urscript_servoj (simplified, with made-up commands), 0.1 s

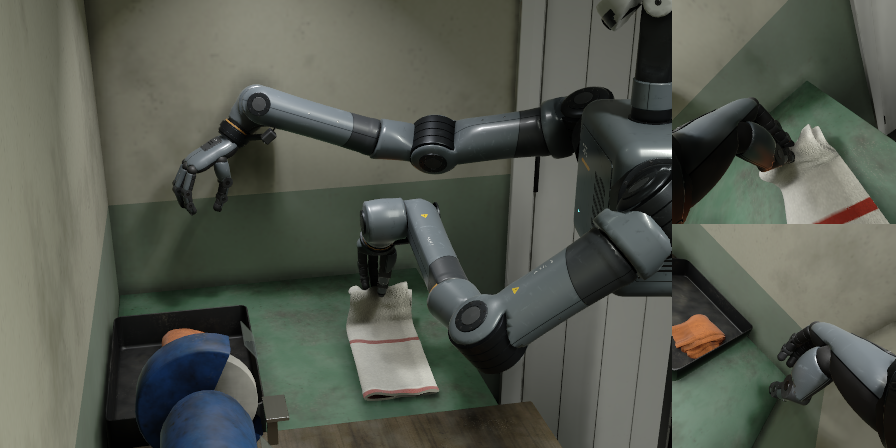R joints 67 29 -11 44 49 -69 -21, 806 -276 1075, 9 5 -100, 90 43 10, 35, tips 17 21 124, 26 73 125, 6 73 125, -15 73 121. L joints 50 14 -61 96 54 -59 -3, 464 -208 935, 2 -9 -100, -14 99 -9, 1, tips 16 -34 124, 24 -50 125, 6 -53 126, -13 -48 121. Torso joints 698. Base. Camera 480 1431 1732, 4 -92 -38, -100 -3 -2
right: servoj([1.1641, 0.5073, -0.1923, 0.7595, 0.8552, -1.1996, -0.3670])
right: rq_move(161)
right: set_thumb([0.017, 0.021, 0.124])
right: set_index([0.026, 0.073, 0.125])
right: set_middle([0.006, 0.073, 0.125])
right: set_ring([-0.015, 0.073, 0.121])
left: servoj([0.8785, 0.2441, -1.0639, 1.6836, 0.9369, -1.0318, -0.0553])
left: rq_move(251)
left: set_thumb([0.016, -0.034, 0.124])
left: set_index([0.024, -0.050, 0.125])
left: set_middle([0.006, -0.053, 0.126])
left: set_ring([-0.013, -0.048, 0.121])
set_torso([0.698])
set_base([0.000, 0.000, 0.0000])

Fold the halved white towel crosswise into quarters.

right: servoj([1.1622, 0.5074, -0.1924, 0.7630, 0.8538, -1.1999, -0.3653])
right: rq_move(160)
left: servoj([0.8274, 0.3595, -1.0045, 1.8445, 0.9707, -1.0538, -0.0589])
left: rq_move(255)
left: set_thumb([0.023, -0.076, 0.102])
left: set_index([0.022, -0.026, 0.113])
left: set_middle([0.006, -0.040, 0.118])
set_base([0.000, 0.000, -0.0004])
